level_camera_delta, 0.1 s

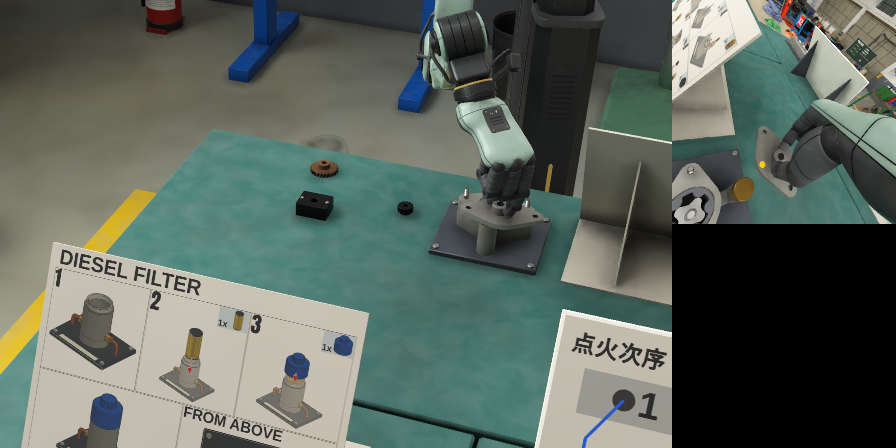R 276 952 1452, 0 100 -1, 45 -1 -89, 9, tips 19 36 149, 22 75 150, 8 53 76, -13 51 68. Base. Camera 1099, 1 57 82, 100 -2 0

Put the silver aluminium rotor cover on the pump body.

R504501537500504500491t502516496i502484495m500500500r500500500 B500500500
